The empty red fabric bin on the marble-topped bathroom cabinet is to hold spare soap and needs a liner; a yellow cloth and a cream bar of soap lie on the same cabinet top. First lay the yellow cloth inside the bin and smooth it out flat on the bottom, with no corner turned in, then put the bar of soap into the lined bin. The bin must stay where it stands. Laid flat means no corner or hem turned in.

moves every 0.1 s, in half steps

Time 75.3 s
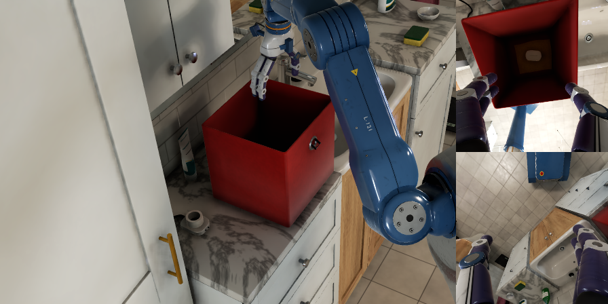C540 R641689566500600500402500481126t500425646i512574647m488574647e658615482 L507697557494600505573501569111t500565646i512436647m488436647e532624471

hold
hold
hold
hold
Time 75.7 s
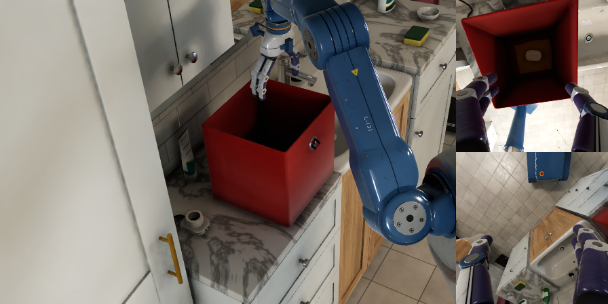C540 R641688566500600500402500481126t500425646i512574647m488574647e658615482 L507697557494600505573501569111t500565646i512436647m488436647e532624471

hold
hold
hold
hold
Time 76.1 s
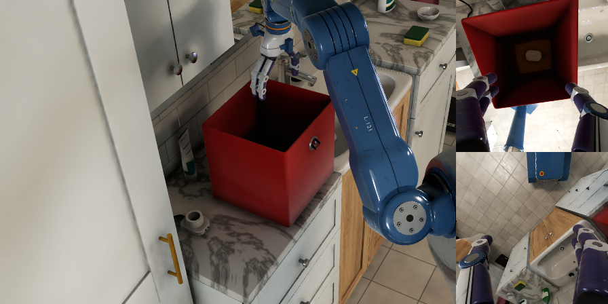C540 R641689566500600500402500481126t500425646i512574647m488574647e658615482 L507697557494600505573501569111t500565646i512436647m488436647e532624471

done
